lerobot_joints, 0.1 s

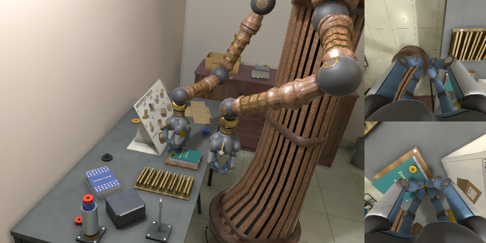R joints 36 20 -75 91 20 -95 147, 563 -43 51, 0 0 -100, -28 -96 0, 14, tips 0 -17 179, 18 -3 179, 3 17 180, -15 4 179. L joints 59 81 -133 119 57 -58 -95, 470 287 133, 0 0 -100, 98 21 0, 22, tips 0 21 179, 20 0 179, 0 -20 179, -20 1 179. Torso joints 581. Base. Camera 985 1199 878, -30 -84 -46, -95 30 7
{"right_j1.pos": 35.8, "right_j2.pos": 20.1, "right_j3.pos": -75.4, "right_j4.pos": 90.7, "right_j5.pos": 19.7, "right_j6.pos": -95.4, "right_j7.pos": 147.0, "right_grip.pos": 7, "right_thumb_x.pos": 0.0, "right_thumb_y.pos": -16.7, "right_thumb_z.pos": 179.0, "right_index_x.pos": 17.5, "right_index_y.pos": -2.7, "right_index_z.pos": 179.2, "right_middle_x.pos": 2.8, "right_middle_y.pos": 17.0, "right_middle_z.pos": 179.8, "right_ring_x.pos": -15.5, "right_ring_y.pos": 3.9, "right_ring_z.pos": 179.3, "left_j1.pos": 59.3, "left_j2.pos": 80.9, "left_j3.pos": -133.4, "left_j4.pos": 118.6, "left_j5.pos": 57.0, "left_j6.pos": -58.5, "left_j7.pos": -95.2, "left_grip.pos": 11, "left_thumb_x.pos": 0.0, "left_thumb_y.pos": 20.7, "left_thumb_z.pos": 178.8, "left_index_x.pos": 20.3, "left_index_y.pos": -0.3, "left_index_z.pos": 178.5, "left_middle_x.pos": 0.0, "left_middle_y.pos": -20.5, "left_middle_z.pos": 178.8, "left_ring_x.pos": -20.2, "left_ring_y.pos": 0.6, "left_ring_z.pos": 178.7, "t1.pos": 580.9, "forward.pos": 0.0, "left.pos": 0.0, "turn_left.pos": 0.0}

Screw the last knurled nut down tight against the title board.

{"right_j1.pos": 35.8, "right_j2.pos": 20.1, "right_j3.pos": -75.3, "right_j4.pos": 90.6, "right_j5.pos": 19.7, "right_j6.pos": -95.4, "right_j7.pos": 147.2, "right_grip.pos": 9, "right_thumb_x.pos": 0.0, "right_thumb_y.pos": -18.7, "right_thumb_z.pos": 178.0, "right_index_x.pos": 19.0, "right_index_y.pos": -1.2, "right_index_z.pos": 179.0, "right_middle_x.pos": 1.8, "right_middle_y.pos": 19.0, "right_middle_z.pos": 178.8, "right_ring_x.pos": -17.5, "right_ring_y.pos": 2.9, "right_ring_z.pos": 178.3, "left_j1.pos": 59.3, "left_j2.pos": 80.9, "left_j3.pos": -133.4, "left_j4.pos": 118.6, "left_j5.pos": 57.0, "left_j6.pos": -58.4, "left_j7.pos": -95.2, "left_grip.pos": 11, "left_thumb_x.pos": 0.0, "left_thumb_y.pos": 20.2, "left_thumb_z.pos": 178.3, "left_index_x.pos": 20.1, "left_index_y.pos": -0.7, "left_index_z.pos": 178.2, "left_middle_x.pos": -0.3, "left_middle_y.pos": -20.4, "left_middle_z.pos": 178.8, "left_ring_x.pos": -20.2, "left_ring_y.pos": 1.3, "left_ring_z.pos": 179.1, "t1.pos": 580.9, "forward.pos": 0.0, "left.pos": 0.2, "turn_left.pos": 0.0}
